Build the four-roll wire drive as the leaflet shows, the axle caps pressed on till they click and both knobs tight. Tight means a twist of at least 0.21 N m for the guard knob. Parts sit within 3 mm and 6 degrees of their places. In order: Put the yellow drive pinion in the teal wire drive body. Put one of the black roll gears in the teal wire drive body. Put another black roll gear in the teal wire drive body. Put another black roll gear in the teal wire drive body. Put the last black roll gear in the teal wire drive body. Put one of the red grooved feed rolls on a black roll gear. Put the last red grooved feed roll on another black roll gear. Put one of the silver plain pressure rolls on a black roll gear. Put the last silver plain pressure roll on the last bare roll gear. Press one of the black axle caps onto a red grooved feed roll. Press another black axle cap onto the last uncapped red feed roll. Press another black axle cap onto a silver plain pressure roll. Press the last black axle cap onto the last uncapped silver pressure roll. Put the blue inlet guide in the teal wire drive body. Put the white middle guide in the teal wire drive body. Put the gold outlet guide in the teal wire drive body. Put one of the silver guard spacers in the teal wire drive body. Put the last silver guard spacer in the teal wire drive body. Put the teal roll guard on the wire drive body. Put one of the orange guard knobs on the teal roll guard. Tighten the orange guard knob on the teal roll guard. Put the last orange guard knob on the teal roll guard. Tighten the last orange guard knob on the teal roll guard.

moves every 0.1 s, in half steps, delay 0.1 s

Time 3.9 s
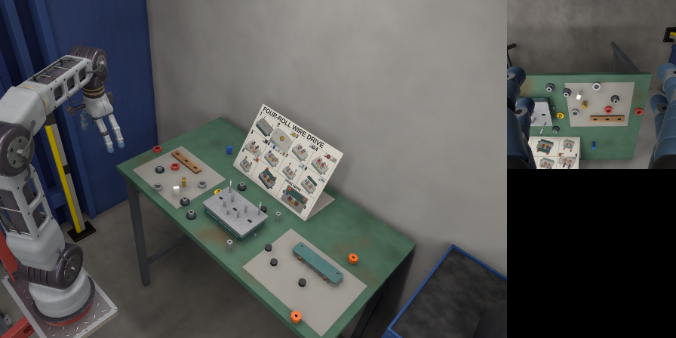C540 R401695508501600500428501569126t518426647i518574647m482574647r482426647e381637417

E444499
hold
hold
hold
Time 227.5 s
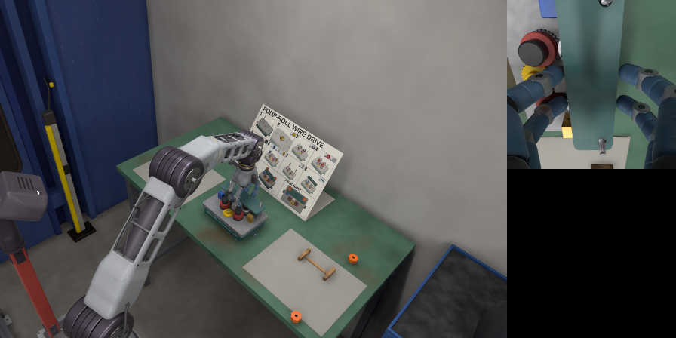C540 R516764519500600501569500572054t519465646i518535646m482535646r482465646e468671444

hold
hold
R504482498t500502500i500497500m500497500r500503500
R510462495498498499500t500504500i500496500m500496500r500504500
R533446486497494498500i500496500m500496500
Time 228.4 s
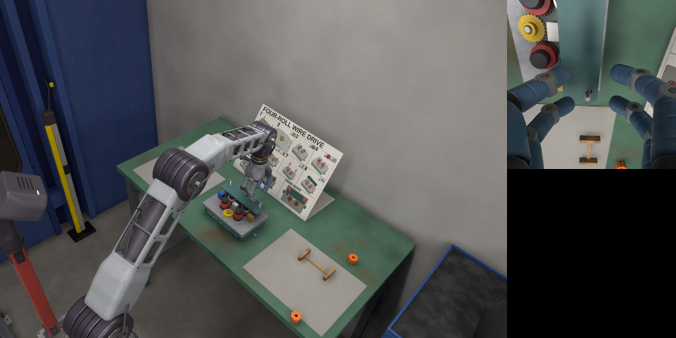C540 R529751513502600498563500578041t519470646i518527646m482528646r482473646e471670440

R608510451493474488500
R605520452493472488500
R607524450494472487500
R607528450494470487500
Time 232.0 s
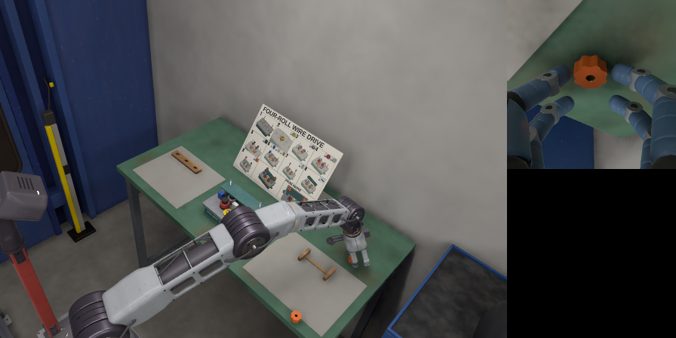C540 R619780469537593503491500600040t519473647i518528647m482527646r482472647e513703425

Rt500511500i500489500m500490500r500510500
Rt500506500i500494500m500494501r500505500
Rt500500499i500500499m500495500r500505500
Rt500508497i500489496m500493497r500508497
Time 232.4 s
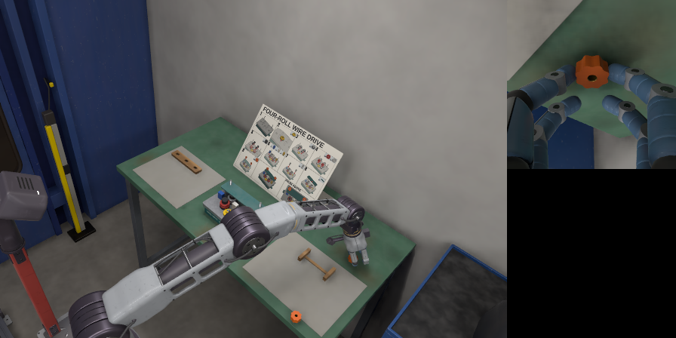C540 R619780469537593503491500600028t519479648i518523648m482519647r482480647e513703425

Rt500520492i500472489m500477490r500524490
Rt500531485i500459478m500465479r500536479
Rt500534482i500454472m500466478r500534477
Rt500532483i500455474m500474483r500526483
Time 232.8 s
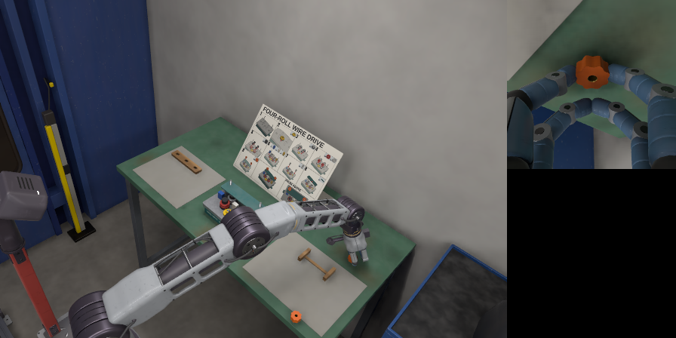C540 R619780469537593503491500600025t519481646i518522647m482505641r482495641e513703425

Rt500530485i500457477m500477486r500524486
Rt500529486i500458478m500478487r500522487
Rt500528487i500459479m500479488
Rt500527487i500460479r500521487
Ri500461481m500480489r500520489
R496490502t500526488i500462481m500481489r500519489
R491474503i500462482m500482490r500518490
R470462514500494500500t500525489i500463482
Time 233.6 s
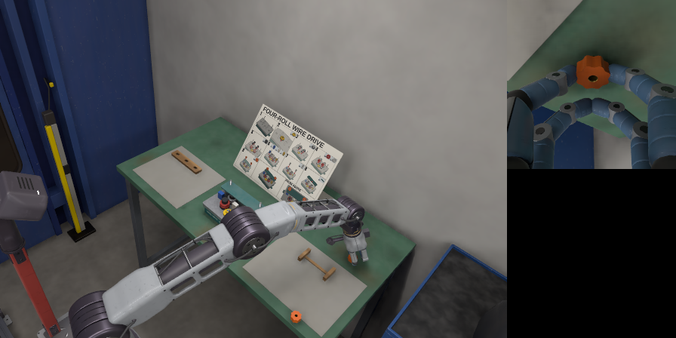C540 R619780470537593503491500600025t519481646i518522647m482505641r482495642e513703425

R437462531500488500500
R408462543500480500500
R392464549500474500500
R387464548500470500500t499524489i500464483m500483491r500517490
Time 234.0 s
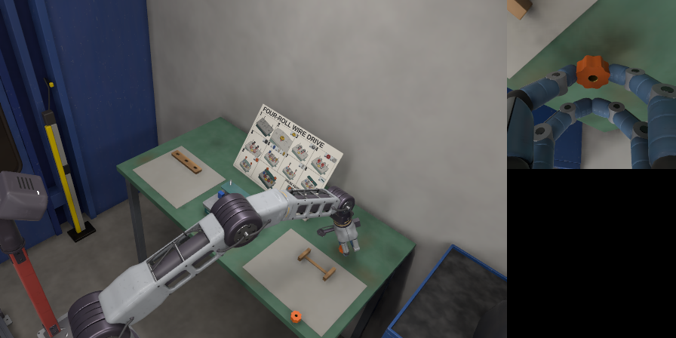C540 R607772475537593506483500599025t519481646i518522647m482505641r482495642e505690426

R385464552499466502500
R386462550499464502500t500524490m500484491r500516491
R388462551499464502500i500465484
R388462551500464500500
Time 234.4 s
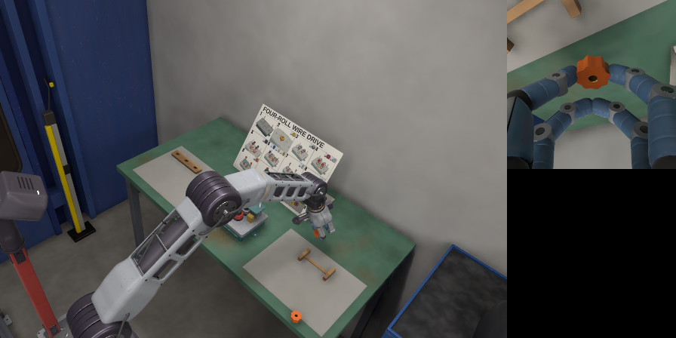C540 R584765486535593514461501592025t518481646i518522647m482506642r482495642e491673426

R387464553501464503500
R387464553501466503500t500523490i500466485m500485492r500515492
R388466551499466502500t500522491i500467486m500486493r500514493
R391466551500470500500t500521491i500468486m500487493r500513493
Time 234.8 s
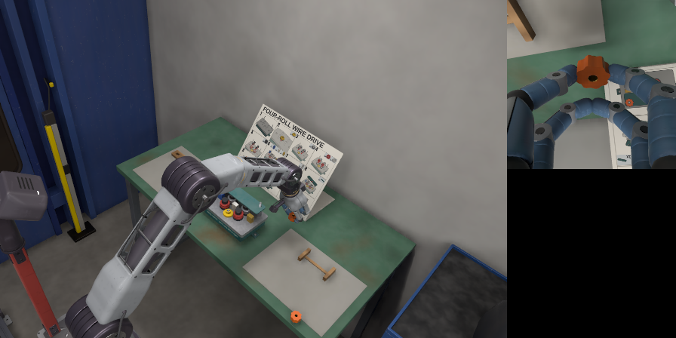C540 R561757498530593522439501579025t519481647i518522647m482506642r482495642e477663425

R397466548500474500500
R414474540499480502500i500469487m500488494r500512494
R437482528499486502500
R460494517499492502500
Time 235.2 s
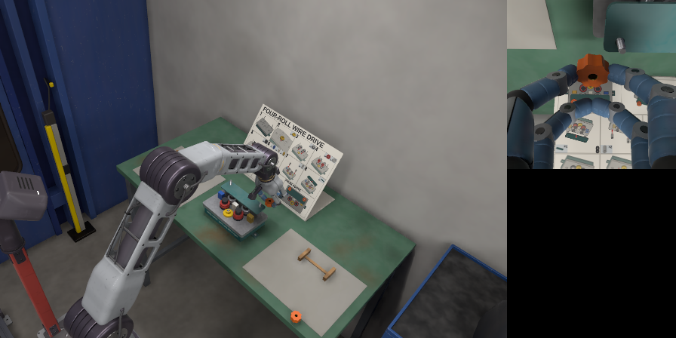C540 R540751508526593527425502566025t519481647i518522647m482506642r482495642e466657425

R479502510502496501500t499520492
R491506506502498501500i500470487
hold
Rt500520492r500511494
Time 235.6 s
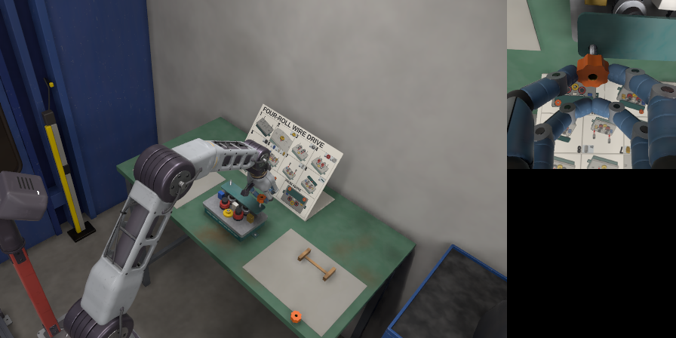C540 R534750511524593528423501563025t518481647i518522647m482506642r482495642e464656425

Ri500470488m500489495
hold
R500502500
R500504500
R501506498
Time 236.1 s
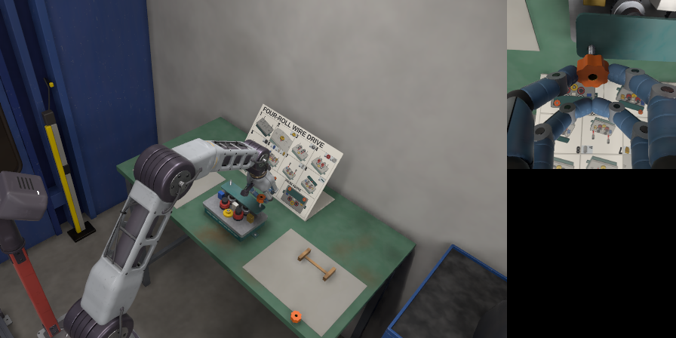C540 R534751511524593528422501563025t518481647i518522647m482506642r482495642e464656426

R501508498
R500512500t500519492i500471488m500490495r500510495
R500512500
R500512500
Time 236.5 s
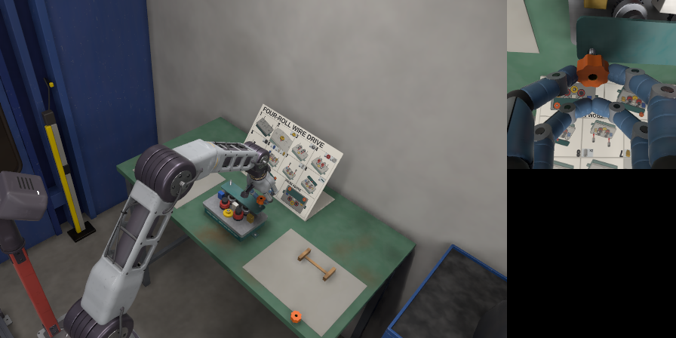C540 R534753511524593528422501563025t518481647i518522647m482506642r482495642e464656426

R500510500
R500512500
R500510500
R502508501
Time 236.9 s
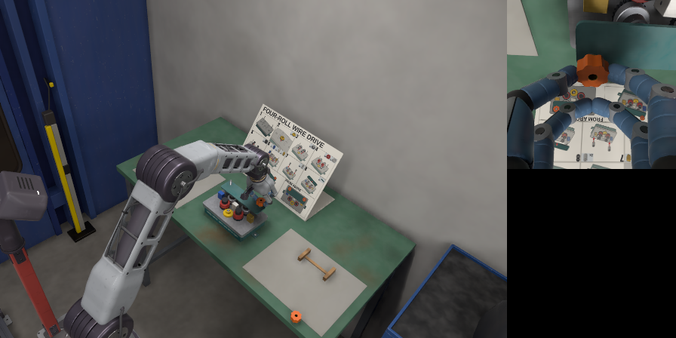C540 R534755511524593528422501563025t518481647i518522647m482506642r482495642e465657426

hold
R502504501
Rm500489494r500511494
hold
R500500500
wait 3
R500500500
hold
hold
Rm500490494r500510494
Rt500514495i500478492m500493496r500507496
Rt500504499i500493499m500499499r500501499
Rt500499500i500501500m500502500r500498500
Rm500503500r500497500
Rt500499499
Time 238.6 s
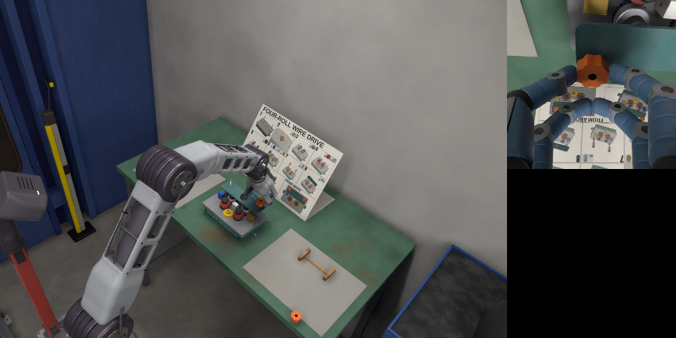C540 R534755511524593529422501563028t518480647i518523647m482507642r482493642e465657426

Ri500500499
Rt500497500i500503500m500503501r500497501
Rt500493500i500507500m500511503r500489503
Rt500495500i500506500m500514504r500485504
Rt500498500i500503500m500513504r500486504
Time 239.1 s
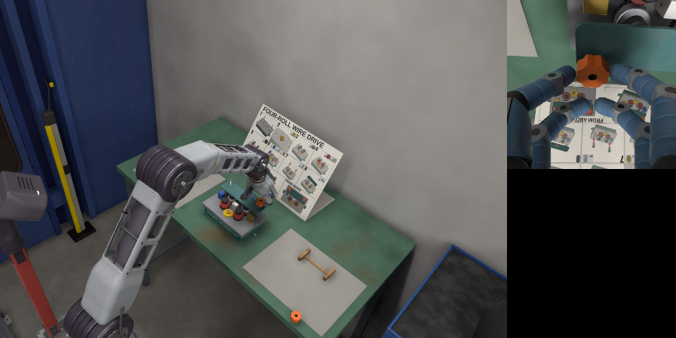C540 R534755511524593528422501563035t518476647i518527647m482512643r482489643e465657426

Ri500499500m500509502r500491502
Ri500497500
Ri500496500
hold
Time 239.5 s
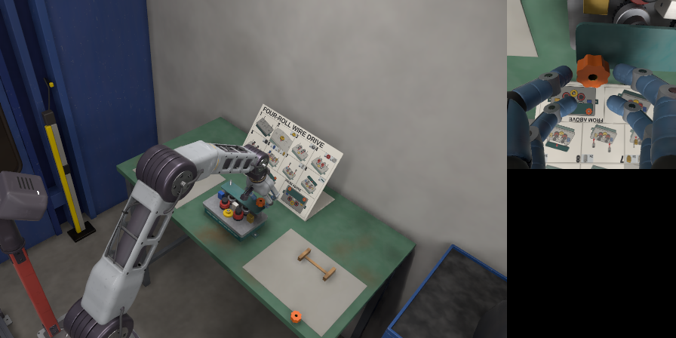C540 R534755511524593528422501563039t518474647i518529647m482525646r482475646e465657426

hold
hold
R500500500499500502500
R501504503491500506500
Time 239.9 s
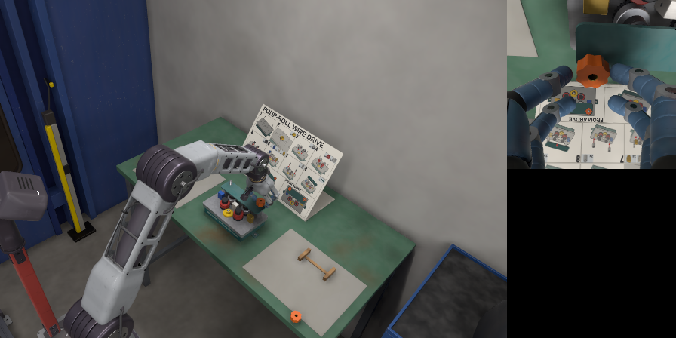C540 R534755511524593528422501563036t518474647i518526647m482526646r482475646e465657426

R501508506482500512500
R501508506479500517500
R502504504479500517500
R502502504479500517500
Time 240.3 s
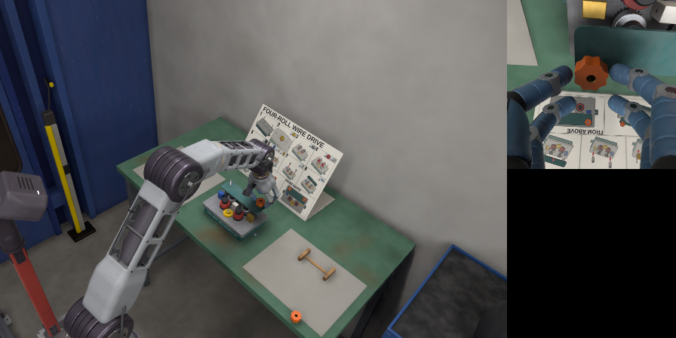C540 R534756511515597518422501563036t518474647i518526647m482526646r482475646e468661431

R501504506479500517500
R502504504479500517500
R501504503483500515500
R501502503489500510500
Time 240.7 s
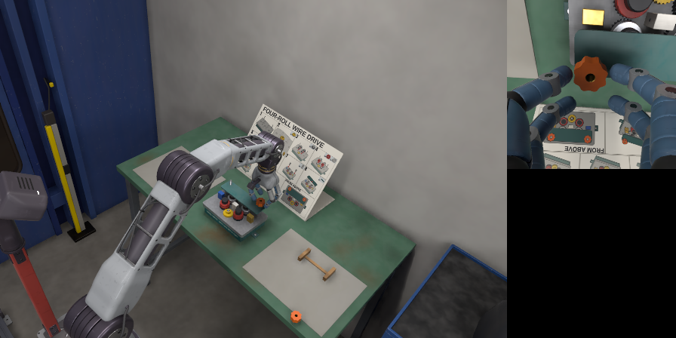C540 R534757511503600503422500563036t518474647i518526647m482526646r482475646e474669438

hold
R500500500
hold
hold
hold
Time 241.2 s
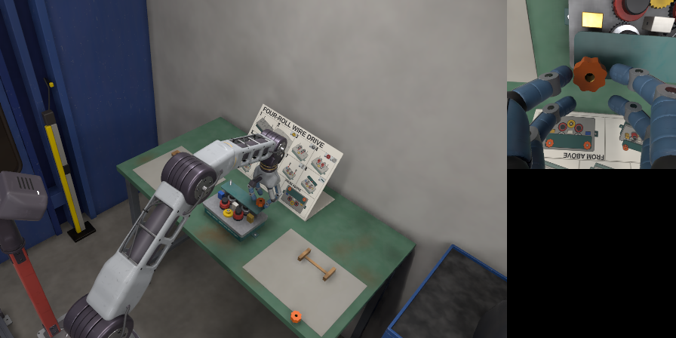C540 R534757511500600500423500563036t518474647i518526647m482526646r482475646e476673440

R501502498
R503502499
hold
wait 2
R497500501500482500500
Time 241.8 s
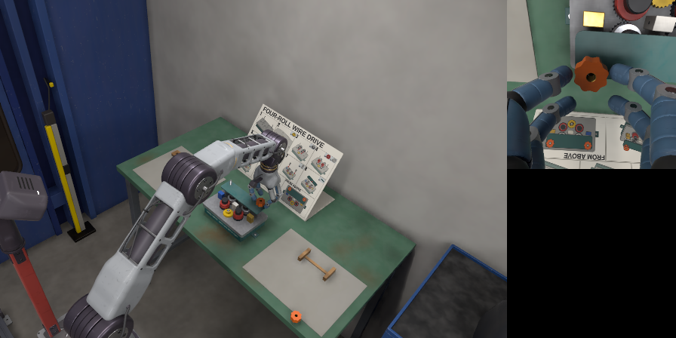C540 R534757511500600500423500563036t518474647i518526647m482526646r482475646e476673440

R493500503500462500500
R492500505500442500500
R491500503500430500500
R489500502500424500500
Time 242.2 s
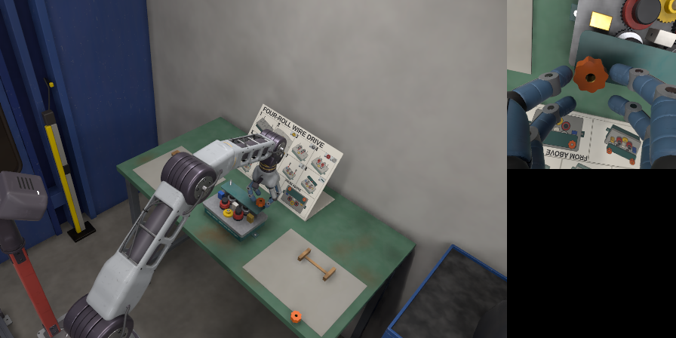C540 R533757512500600500410500543036t518474647i518526647m482526646r482475646e476673440

R489500502501428498500
R494500501501454498500
R497500501500482500500
R500500500
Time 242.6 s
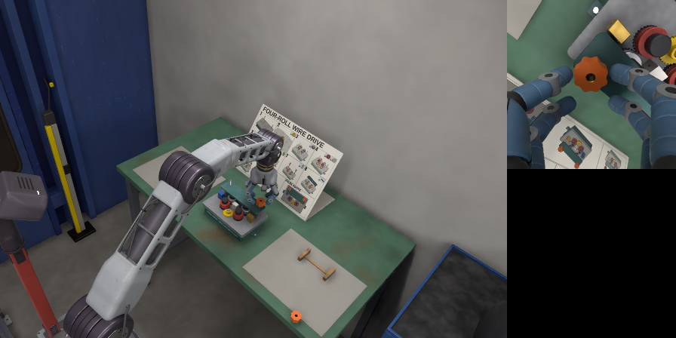C540 R531757512500600500400500498036t518474647i518526647m482526646r482475646e474672440

hold
R501500498500500500500
hold
R500500500t500504500i500496500m500497501r500503501
Rt500505500i500494500m500496501r500504501
Rt500505500m500496500r500505500
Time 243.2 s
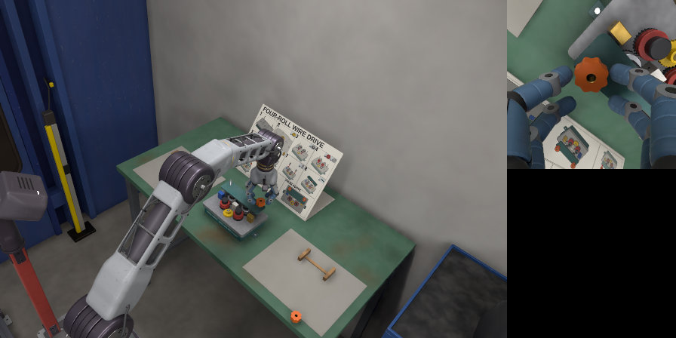C540 R531757512500600500400500496035t518475647i518526647m482526646r482475646e475672440

Rt500501500i500498500m500494500r500505500
Rt500512496i500482494m500483494r500517494
Rt500523490i500467484m500469485r500531485
R502500501500510500500t500528487i500461479m500467481r500534481
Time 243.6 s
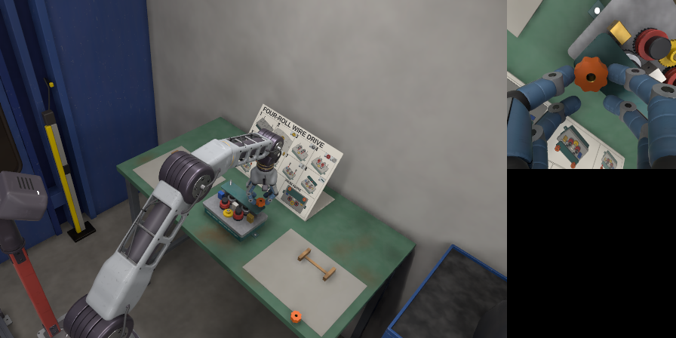C540 R531757512500600500400500497029t518478647i518522647m482518646r482482646e475672440

R504500501500526500500t500523489i500467483m500483490r500518490
R508500498500554500500t500522491i500469486m500487494r500513494
R512498496500588500500t501520493i500472489m500490497r500510496
R513498494500610500500t501518493i500474489m500491497r500509496
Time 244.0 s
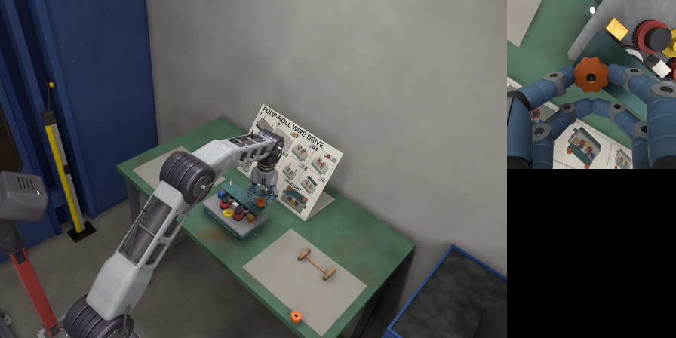C540 R532757512500600500401500516026t518479646i518521646m482506640r482495641e475672440

R514500490499618502500t501517494i500475490m500493497r500507497
R512500489499618502500t500515495i500478492m500496498r500505498
R509500487499618502500t500513495i500481493m500498499r500502499
R505500484500620500500t500512496i500483494m500499500r500501500
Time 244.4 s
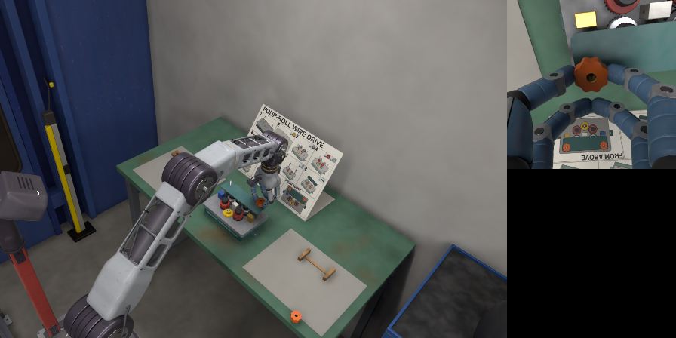C540 R535757510500600500443500582026t518479646i518521647m482506642r482494642e477673440

R502500482500620500500t500511496i500485495m500501500r500499500
R499500483500620500500t500511497i500486496m500501501r500499501
R495500485499618502500t500510497m500502501r500499501
R493500486499618502500
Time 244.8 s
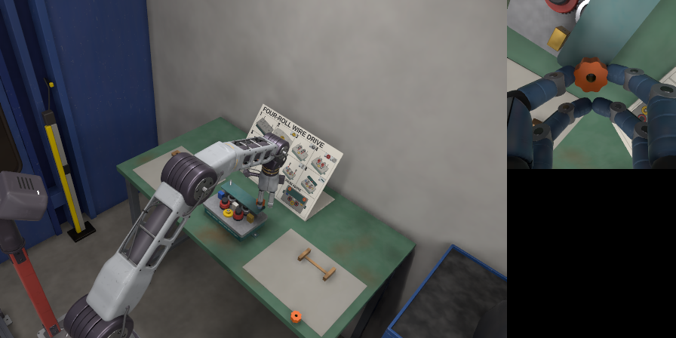C540 R536757507500600500524500597027t518479647i518521647m482508642r482493642e476671438

R489500488500620500500i500487496r500499500
R487500491500620500500t501509497i500488496m500502500r500498500
R485500493500618500500i500489497m500503501r500497501
R483500496500618500500t501508498i500490497
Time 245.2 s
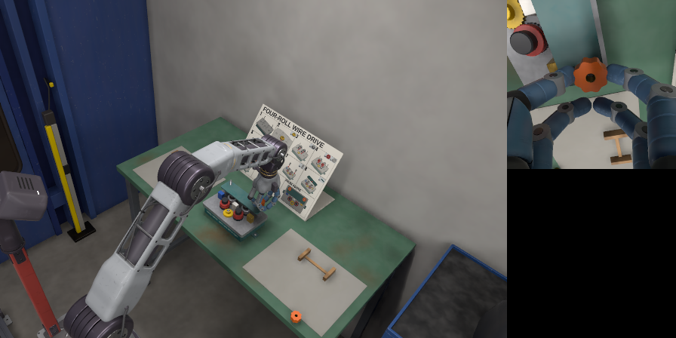C540 R533757504500600500589500546027t518478647i518521647m482509643r482492643e475668436

R483500501500620500500t500510497i500488496m500499500r500501500
R483500504499620502500t500511497i500486496m500497499r500503499
R484500506499620502500
R486500510500620500500i500487496m500499500r500501500
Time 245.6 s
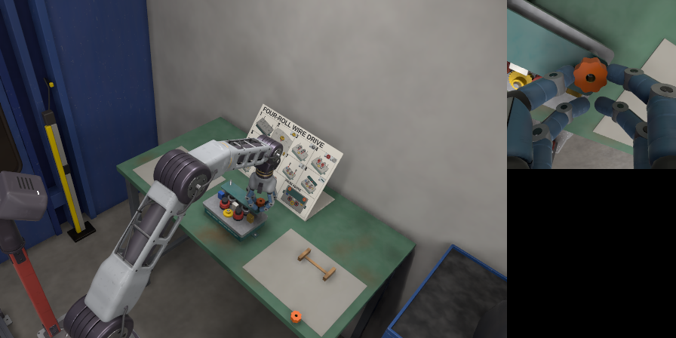C540 R530757504500600500594500465027t518478647i518521647m482510643r482491644e473666435

R489500514500618500500t500509497i500488496m500502500r500498500
R492500516500618500500t500508497i500490497m500504501r500496501
R496500517500620500500t500506498i500491498m500505502r500495502
R499500516500620500500r500496501
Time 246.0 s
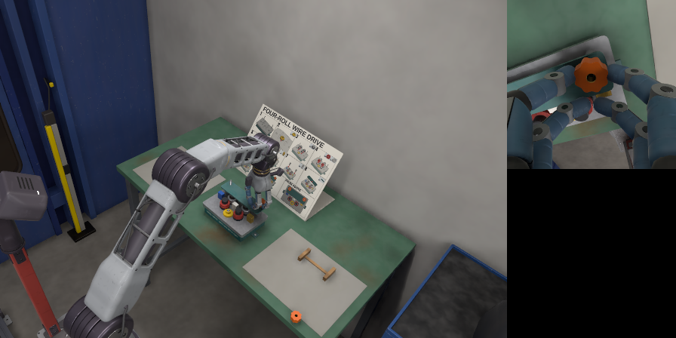C540 R527757507500600500536500407027t518479647i518522647m482510643r482491643e471667436

R502502516499620502500t501509497i500487496m500499499r500501499
R503502514499594502500m500497498r500503498
R503500507500548500500t501510497i500486496m500496499r500504499
Rt500511497i500484495m500495499r500505499
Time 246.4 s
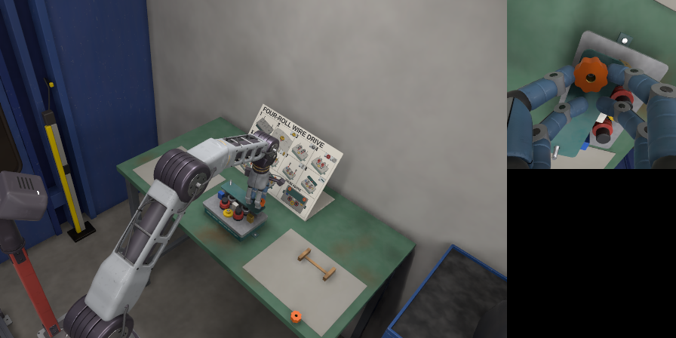C540 R528757510500600500459500409027t518479647i518522647m482511644r482489643e472669438

Ri500485495m500497500r500503500
R500500500500500500500t500510497i500486496m500499500r500501500
Rt500508497i500489496m500503501r500497501
Rt500507498i500491498m500505502r500495502
R501500498500490500500t500503499i500495499m500502501r500498501
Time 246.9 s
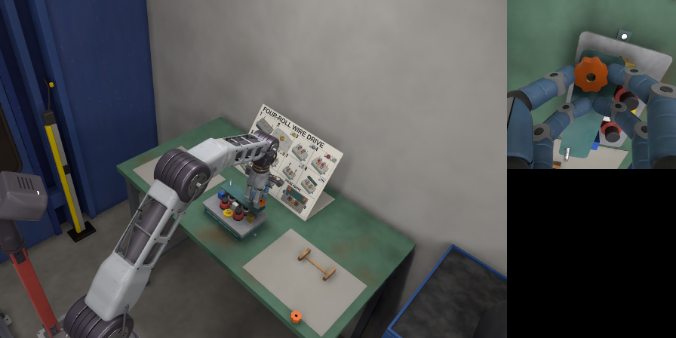C540 R528757510500600500453500412027t518479647i518522647m482508643r482492643e472669438

R499500497500474500500t500501500i500499500m500498499r500502499
R498500492500446500500t500499500i500500499m500497499r500503499
R499502487500414500500i500500499m500499499r500501499
R501502484500392500500t500499500i500501500
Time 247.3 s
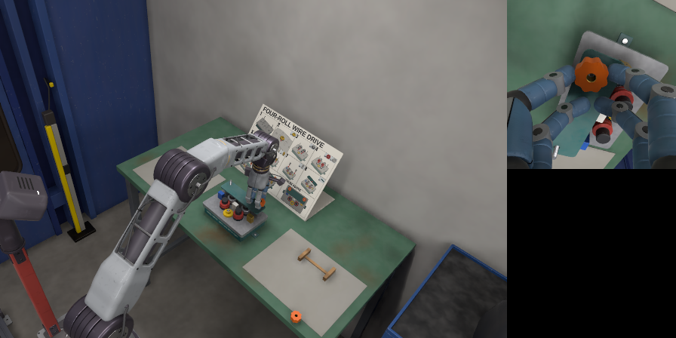C540 R527757509500600500471500404030t518478647i518523647m482509644r482491643e472668438

R501500484500384500500t500499500m500502500r500498500
R505500484503384499500t500495499i500505500m500506500r500494500
R510500485503384499500t500494499m500513502r500487502
R513500487500384500500t500497500i500502500m500513503r500486503
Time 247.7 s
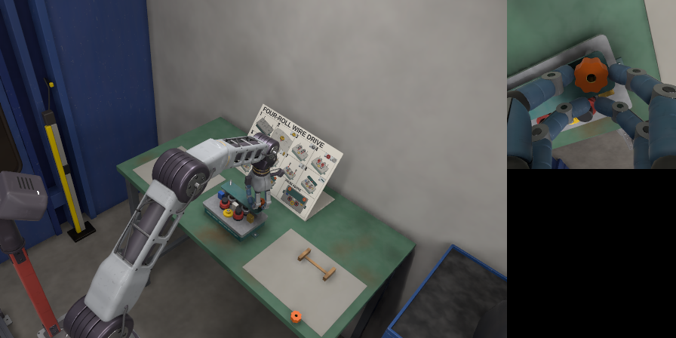C540 R528758506500600500548500412033t518475647i518525647m482511643r482490643e472666436

R514498493500384500500t500501500m500511503r500489503
R515500495500384500500i500499500r500493502
R517500496501384498500
R516502501501382498500m500502500
